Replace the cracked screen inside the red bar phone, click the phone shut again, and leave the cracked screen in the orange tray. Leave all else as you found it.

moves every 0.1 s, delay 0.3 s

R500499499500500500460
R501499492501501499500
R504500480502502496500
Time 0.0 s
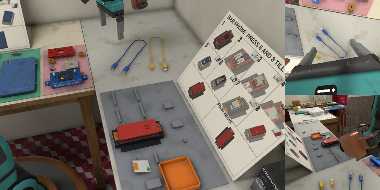C544 R472630471500600500440500580110

R508500463503504493500
R512500447505506490500
R516501437506507489500
R517501433506507488500
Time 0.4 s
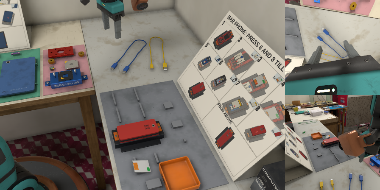C544 R473630468502600501441500581070

R517502432506507487500
R517503432506507487500
R516503431506508486500
R516503431505508487500
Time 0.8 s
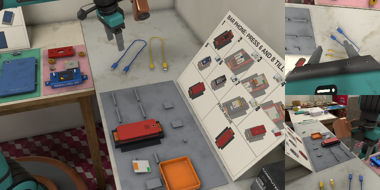C544 R478631448514599507447501585070

R516503431505508487500
R516503431505507487500
R516504432505508486500
R516505432505508486500
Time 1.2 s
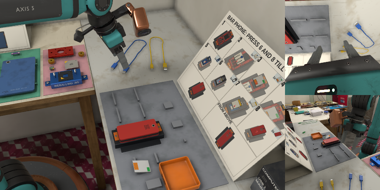C544 R484632426529595512455502589070

R516506432505508486500
R516507432506508487500
R515509433505507487500
R515512436505507487500
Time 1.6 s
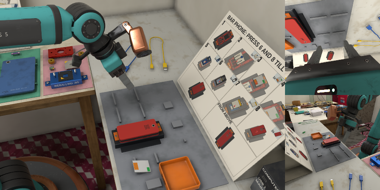C544 R489634404543589515463502593070

R512515449503506490500
R508517465
R504516482500502497500
R502513492
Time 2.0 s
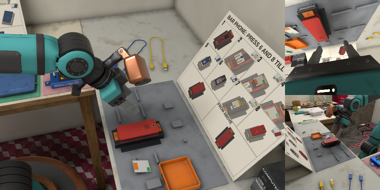C544 R495638383556581518470499595070

R501508497
hold
hold
hold
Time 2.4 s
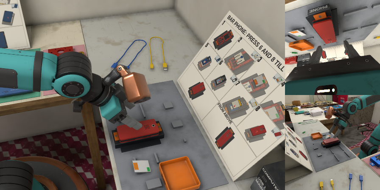C544 R496643377560578517473500596070

hold
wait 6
R503506497500500500494
R507513494
R508519493
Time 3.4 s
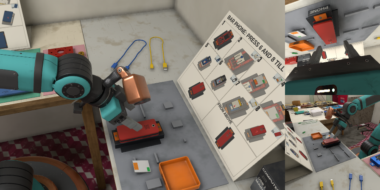C544 R496644376560578517473500596070

R507519495
R504515497
R502511499
R500508499
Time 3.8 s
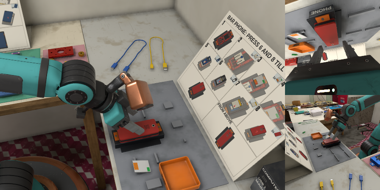C544 R498648375560579517473500596064

R500505499
hold
hold
hold
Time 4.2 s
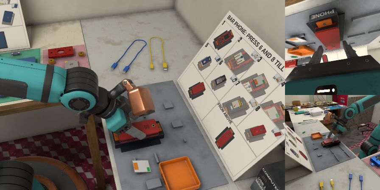C544 R499652375560579517473500596064

R499499500500500500460
R499499500500500500460
R499499499500500500460
R499499499501500500490
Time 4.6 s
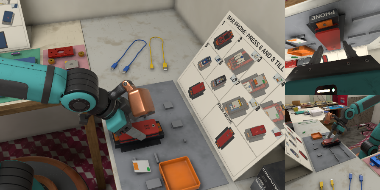C544 R499652374560578517473500596060

R499499499501500500490
R499499499500500500490
hold
hold
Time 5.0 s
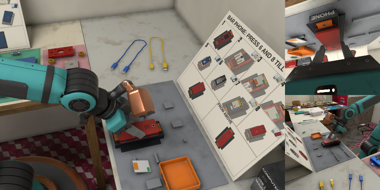C544 R499652375560578517473500596051

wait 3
R499497499
R499494500
R498487503
R497482509
R493483525
R488488541
R485493554
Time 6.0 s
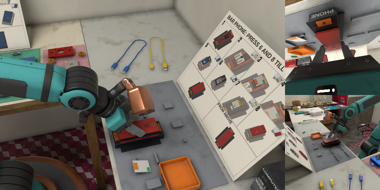C544 R499650375560578517473500596051

R484496559
R483499561
R483501562
R483506559
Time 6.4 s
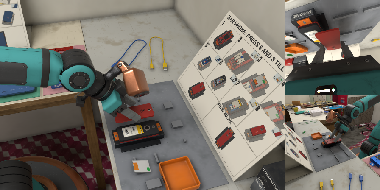C544 R495646388560578516473501596051

R486515552
R489522539
R493525524
R496523511
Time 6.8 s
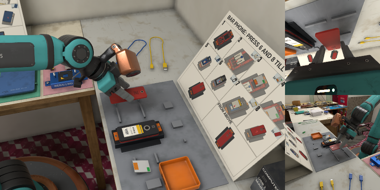C544 R490647407560578516473501596051

R498517504
R498512501
R499508500
R499505499
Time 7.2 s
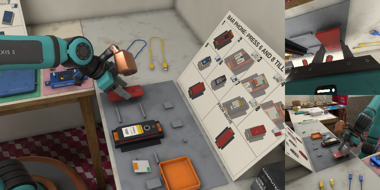C544 R488655416560578517473500596051

hold
hold
hold
R499500500500500500514
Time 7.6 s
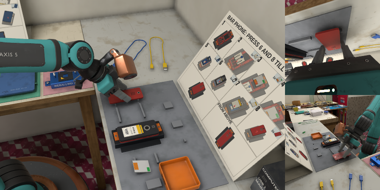C544 R488658416560578517473500596051

R499500500501500500511
hold
hold
hold
hold
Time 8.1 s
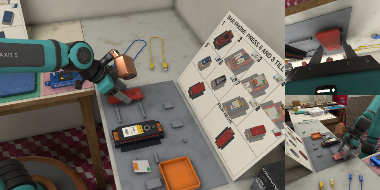C544 R488658416560578517473500596062

R500493499
R500486498
R501474492
R502467482
R505470466
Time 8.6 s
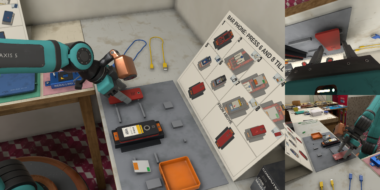C544 R488658416560578517473499596062

R507478451500500500480
R509489441
R509495438
R509498439
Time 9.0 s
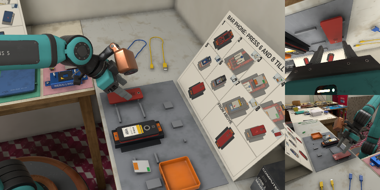C544 R489649411559578518473499596062

R509499440
R508502445
R507505452
R505509465
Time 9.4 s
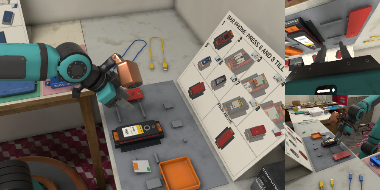C544 R492647392559579518472498596042

R503513478
R502514489
R501512496
R500509498
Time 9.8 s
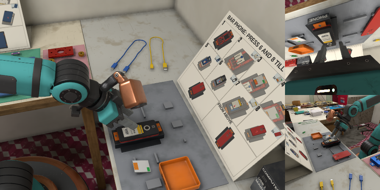C544 R494648376559578518472499596042

R500506499
R499504499
hold
hold
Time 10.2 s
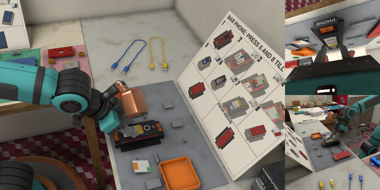C544 R495652373559578518473499596042

R500500500500500501485
hold
hold
R500501500500500500500
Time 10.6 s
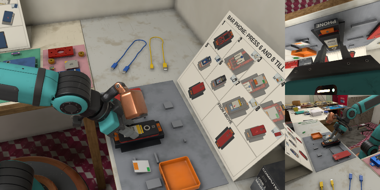C544 R495653373560578517473499596042

hold
R500500500500500500492
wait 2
R500498499
R500495499
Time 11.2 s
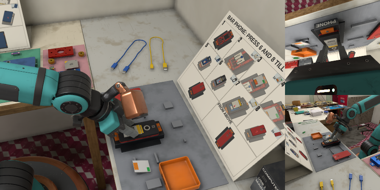C544 R495653373559579517473500596032

R500488497
R502483493
R507483478
R513486462
R518492448
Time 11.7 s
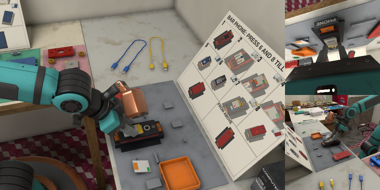C544 R495651373559579517473499596032

R521496440
R523499437
R523502435
R520510442
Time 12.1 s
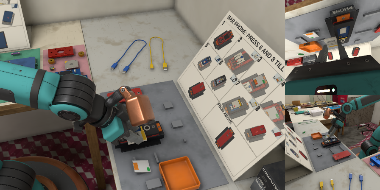C544 R499647361559579518472499596032

R516517452
R511522468
R506523482
R502519493
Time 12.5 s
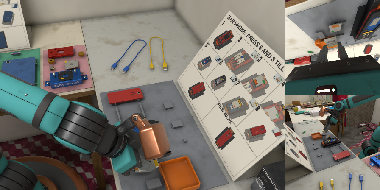C544 R507648342559579518472499596032

R500514498
R499509500
R499506500
hold
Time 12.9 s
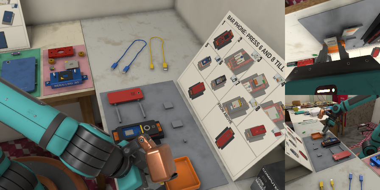C544 R509655335559579517473499596032

R499501499
hold
hold
R499499500
hold
